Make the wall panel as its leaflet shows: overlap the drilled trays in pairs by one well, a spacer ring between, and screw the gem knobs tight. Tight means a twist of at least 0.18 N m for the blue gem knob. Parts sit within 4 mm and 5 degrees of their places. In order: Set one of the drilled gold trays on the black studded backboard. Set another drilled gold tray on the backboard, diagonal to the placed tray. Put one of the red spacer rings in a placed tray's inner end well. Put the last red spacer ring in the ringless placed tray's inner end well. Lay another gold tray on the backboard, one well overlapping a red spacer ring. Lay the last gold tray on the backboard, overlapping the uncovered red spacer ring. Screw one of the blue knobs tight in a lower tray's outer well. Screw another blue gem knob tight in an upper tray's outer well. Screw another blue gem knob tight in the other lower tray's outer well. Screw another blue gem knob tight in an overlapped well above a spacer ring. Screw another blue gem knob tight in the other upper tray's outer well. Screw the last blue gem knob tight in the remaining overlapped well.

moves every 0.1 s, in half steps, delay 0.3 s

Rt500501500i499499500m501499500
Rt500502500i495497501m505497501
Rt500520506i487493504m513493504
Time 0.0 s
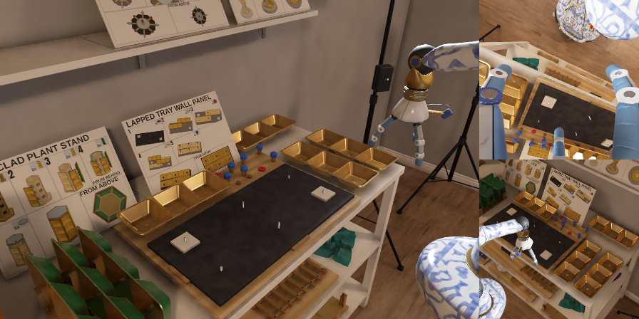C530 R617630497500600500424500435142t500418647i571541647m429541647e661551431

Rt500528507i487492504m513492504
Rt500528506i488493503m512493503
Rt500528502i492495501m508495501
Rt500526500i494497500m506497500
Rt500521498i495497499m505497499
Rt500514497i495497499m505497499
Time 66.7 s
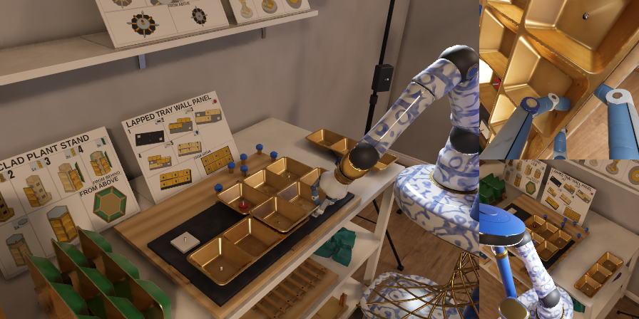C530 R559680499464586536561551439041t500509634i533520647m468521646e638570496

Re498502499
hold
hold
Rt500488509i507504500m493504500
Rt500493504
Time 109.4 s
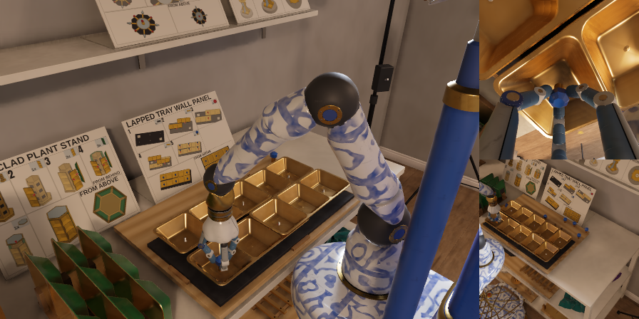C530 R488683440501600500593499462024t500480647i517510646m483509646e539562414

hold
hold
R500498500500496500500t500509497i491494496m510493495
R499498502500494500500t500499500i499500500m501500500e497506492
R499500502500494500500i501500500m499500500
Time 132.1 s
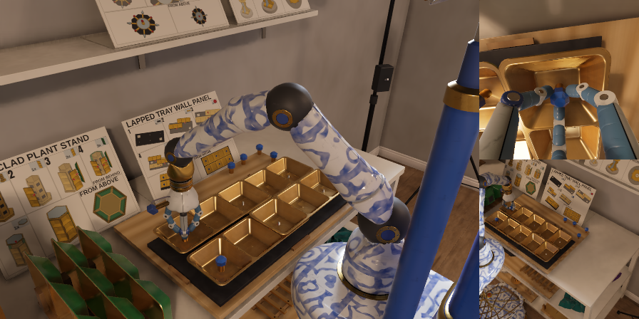C530 R462680466499600499495500600024t500481646i518510646m482511646e523573434

R500504504500618500500
R500504504500616500500
R500504504500616500500
R500504504500616500500
R500504504501616498500
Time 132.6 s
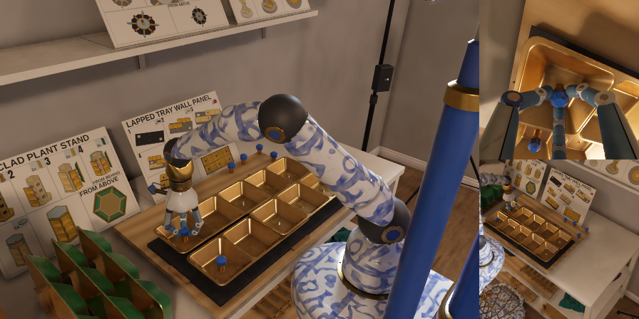C530 R461680466500600500585500553024t500481646i517510646m482510646e519576425

R502504505501614498500
R502504505500600500500
R503504504500576500500e481528465
R501502503500542500500i485491492
R499502502501516498500
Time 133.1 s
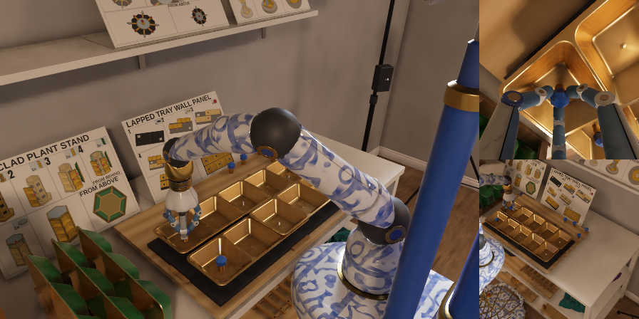C530 R462680466500600500589500454024t500482646i517511645m481510646e516580418

hold
hold
R501504503500498500500t500509496i488493494m514492493
R504504502500496500500t500503499i496498498m505497498
R503504499500496500500t500499500i501500500m499500500
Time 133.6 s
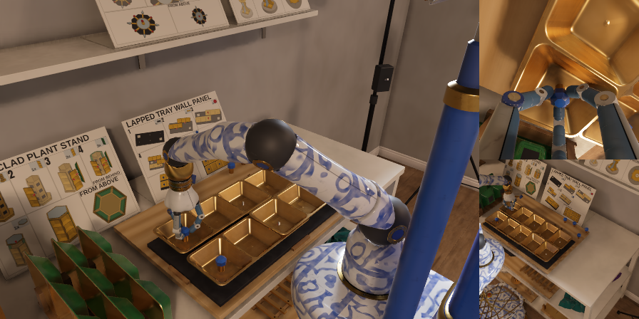C530 R462680466501600500573500432024t500482646i517511645m481511646e513584413

R503504499500490500500t500499500m499501500
R503504499500468500500t500498500i502501500m499501500
R502502501500440500500t500498500i502501500m499502500
R502500501500412500500t500495499i504502500m497503500
R501498498500392500500t500494500i504502501m496503500
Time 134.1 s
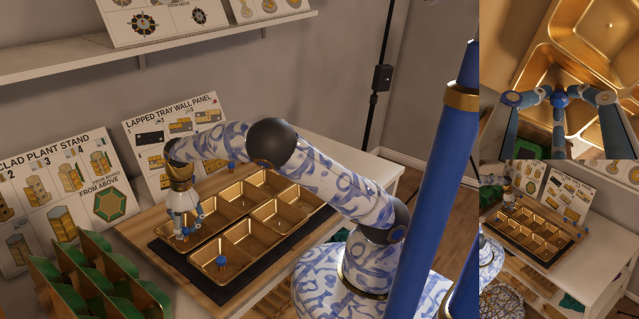C530 R462680466500600500576500435027t500480646i518511646m479511646e514583413

R500498500500384500500m498502500
R500498500500382500500i502501501m500500501
R499500502499384502500m501499500
R500500500499382502500i501500500m501499500
R500498500500382500500e512488526
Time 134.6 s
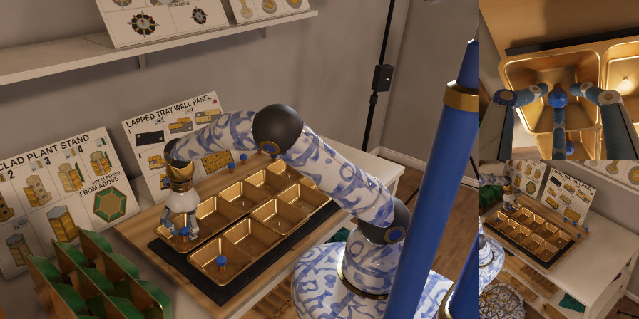C530 R462680466500600500597500522039t500473646i522513646m475514646e517579419

R500498500500382500500
R500500500500382500500
R502500501500382500500
R500500500500382500500
R500498500500382500500
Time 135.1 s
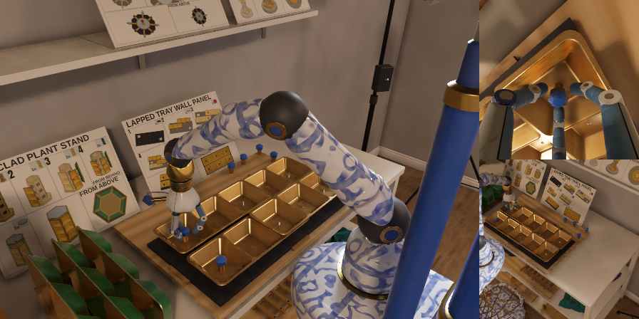C530 R462680466500600500525500597039t500472646i523513646m476514646e520575427

R500498500500382500500
R500500500500382500500
R500500500500382500500
R500500500500384500500
R500500500500382500500
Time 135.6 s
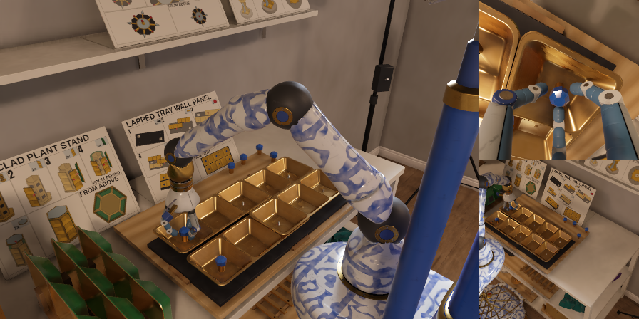C530 R462680466500600500425500567039t500472646i523513646m476514646e523573435

R500500500500384500500e507502523
R500500500500384500500
R500498500500382500500
R502498501500382500500
R500500500500382500500
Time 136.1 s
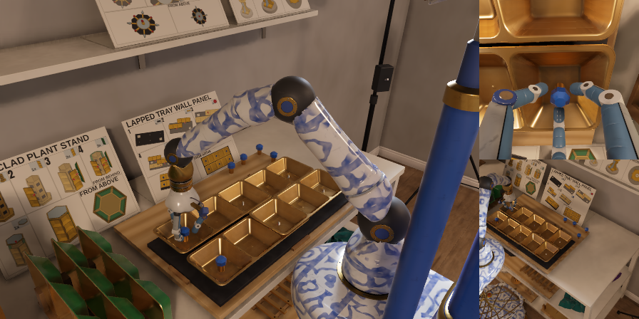C530 R462680466500600500406500465039t500472646i523513646m476514646e526573443

R500500500500382500500
R500500500502382501500
R502500501502382501500
R500500500500382500500
R500500500500384500500
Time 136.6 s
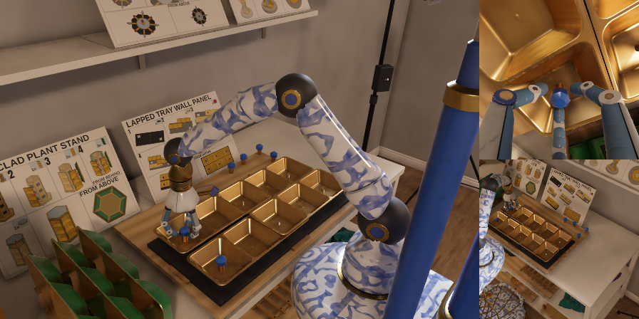C530 R462680466500600500488500401039t500472646i523513646m476514646e529574451

R500500500500382500500
R500498500500382500500e510508527
R500500500500386500500e511514534
R501502498499402502500e516526554
R503502499499424502500e526554590
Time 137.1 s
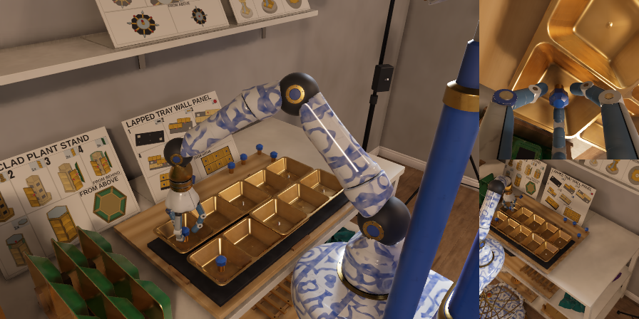C530 R462680466500600500576500435039t500472646i523513646m476514646e532576459

R501498503499458502500e520550574
R498496504
hold
hold
R500500500500502500500t500503500i498499500m502499500
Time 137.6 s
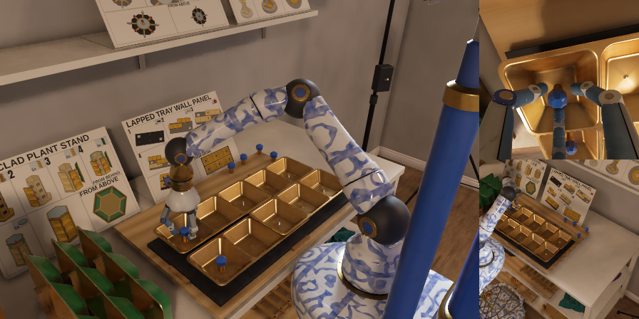C530 R462680467500600500600500508039t500472646i523513646m476514646e536585475

R501500498500504500500t500505500i496498500m504498500
R501500498500506500500m504498500
R501500498500506500500t500505500i496498500m504498500
R501500498500506500500t500505500i496498500m504498500
R501500498500510500500t500499500i496498500m504498500
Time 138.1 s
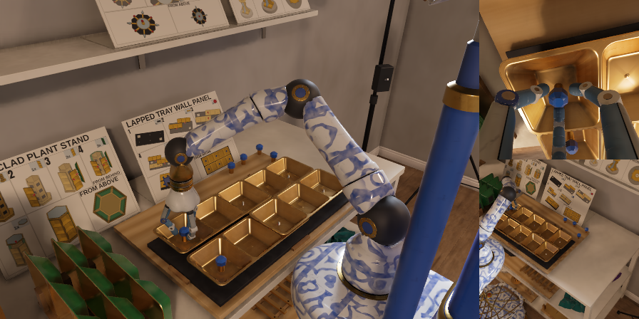C530 R462680466499600500600501506033t500476646i521512646m478512646e536585475

R500500500500534500500t500499500i500499500m502499500
R500500500501560498500t500507497i492496496m507496496
R500500500499588497500t500514494i485492492m514491492
R500500500498610499500t500518492i479489488m519487488
R500498500500616500500
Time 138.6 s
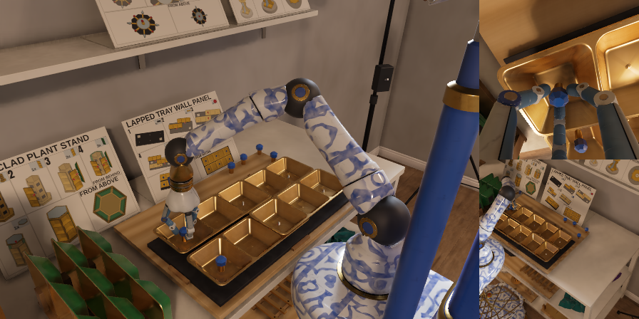C530 R462680466499600500599501487028t500477647i519510647m482511647e536584474

R500498500500618500500i480490489
R500498500500620500500
R501498498500620500500
R500498500501618498500
R500498500499618497500
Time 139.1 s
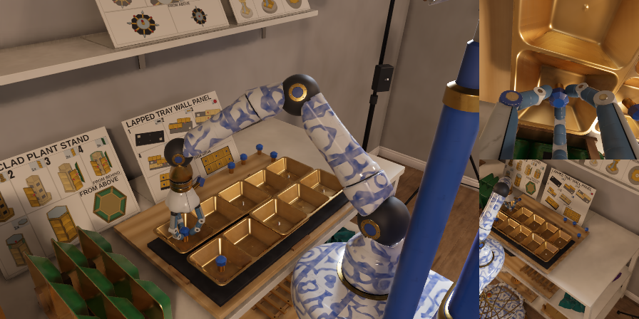C530 R462680466500600500551500414024t500480646i517509646m483511646e534580466

R500498500498618499500
R502498501500618500500e493490477
R502498501500620500500
R502500501500618500500
R500500500500618500500
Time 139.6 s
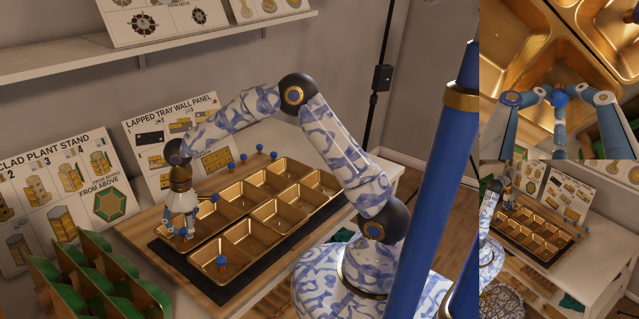C530 R462680466500600500438500422024t500480646i517509646m483511646e531576457

R500498500498618499500
R502498501498620499500
R502500501500618500500
R503500499500620500500
R503500499500618500500
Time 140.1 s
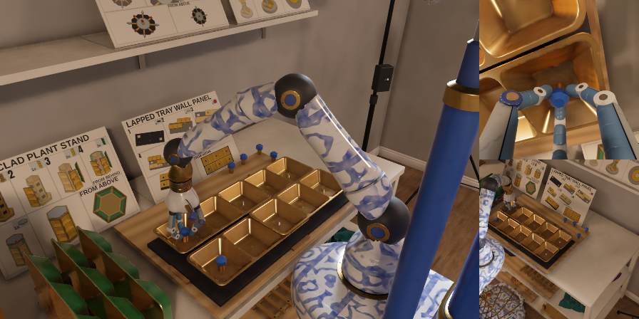C530 R462680466500600499402500520024t500480646i517509646m484512646e528574450

R502500501500618500500
R503500499500618500500i479491489
R503500499498618499500
R503500499498618499500
R503500499501620498500
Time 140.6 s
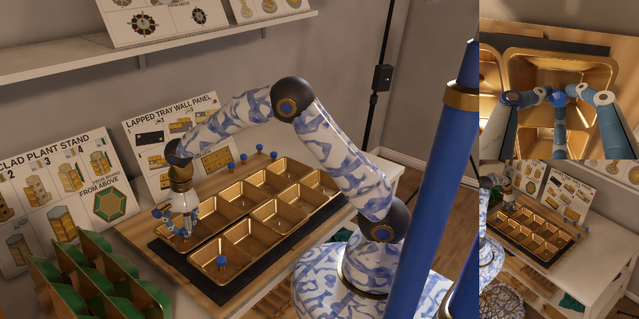C530 R462680466500600500474500596024t500480646i518509646m484512646e526573442

R503500499501620498500
R503500499500618500500
R503500499500618500500
R503500499500618500500
R503500499500618500500
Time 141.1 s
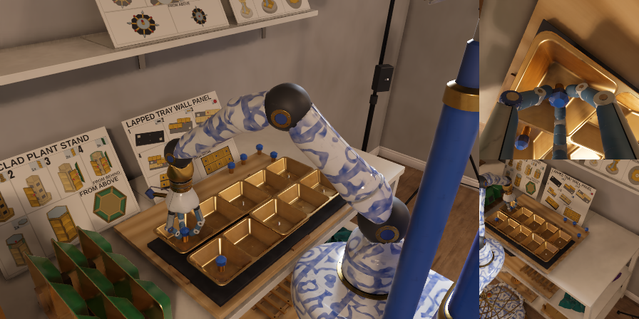C530 R462680466500600500574500567024t500480646i517509646m484511646e523574434

R503500499500618500500
R503500499499616497500e478522452
R504502500499598497500e464542426
R504504502501576498500e448574394
R500500500502544501500e459566414
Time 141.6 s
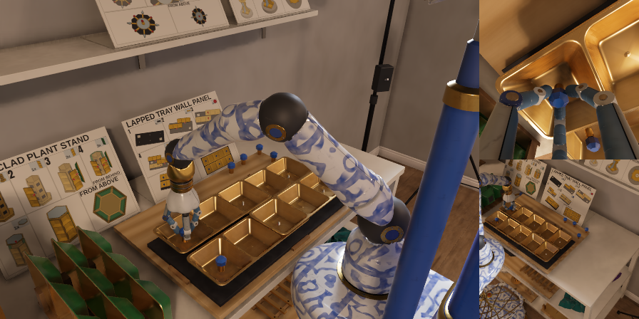C530 R462680466499600500594501465024t500480646i517509646m483511646e520576426

Ri482492490m519489490
R500500500500502500500
Rm519488489
Rt500513494i485493492m516490492
R500500500500498500500t500505498i494497497m506496497
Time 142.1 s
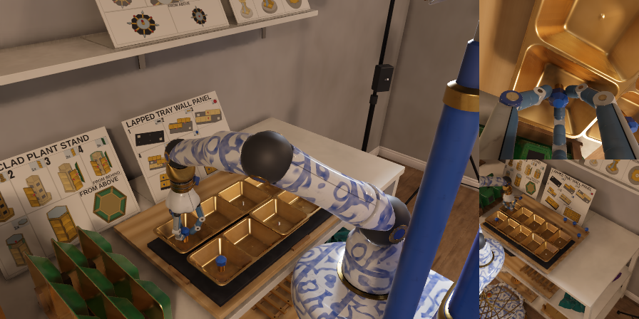C530 R462680466499600500568501426024t500480646i516510646m482511646e511588408

R500500500500496500500t500499500i500501500m499500500
R500500500500494500500t500499500i501500500m499501500
R500500500500490500500t500498500i501501500m499501500
R500500500500470500500t500498500i502501500m498501500
R500500500501442498500t500496500i504502500m496502500
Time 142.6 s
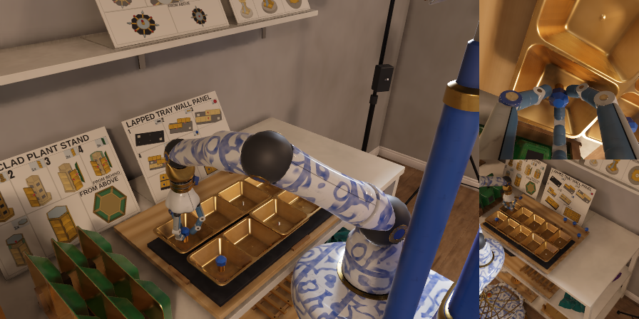C530 R462680466500600500569501428027t500478646i518511646m481511646e511588408

R500500500501414498500t500496500i505502500
R500500500500394500500
R500498500500384500500e512478526
R500498500500380500500
R501500498500380500500
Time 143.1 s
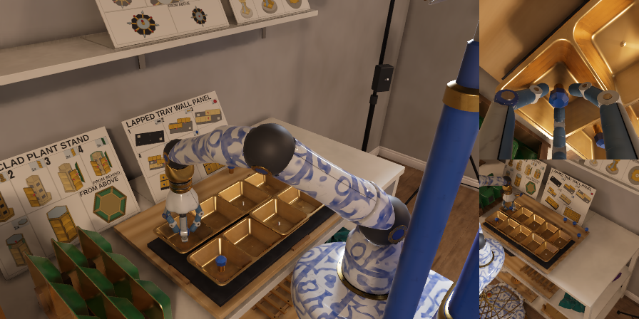C530 R462681466500600501596500470036t500474647i522513646m477513646e513585411

R500500500500380500500
R500498500500382500500
R500498500500382500500
R502498501500380500500
R500500500500380500500e514488527
